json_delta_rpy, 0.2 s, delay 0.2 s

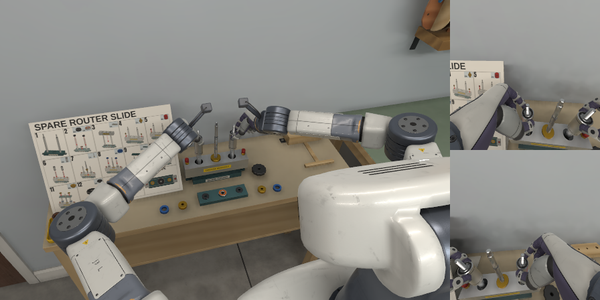R 734 -61 186, 22 51 -83, 92 -40 0, 12, tips 15 28 124, 15 64 126, 7 45 62, -10 43 56, -22 42 51. L 735 65 185, 22 -51 -83, -92 -39 -1, 12, tips 16 -27 124, 15 -64 126, 7 -45 63, -10 -43 56, -22 -42 51. Base. Camera -32 203 890, 69 -21 -70, -26 -97 4

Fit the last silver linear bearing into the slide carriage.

{"right": {"position": {"x": 0.0, "y": 0.0, "z": -10.1}, "grip": 0.00}, "left": {"position": {"x": -0.6, "y": -0.4, "z": -9.6}, "grip": 0.00}}
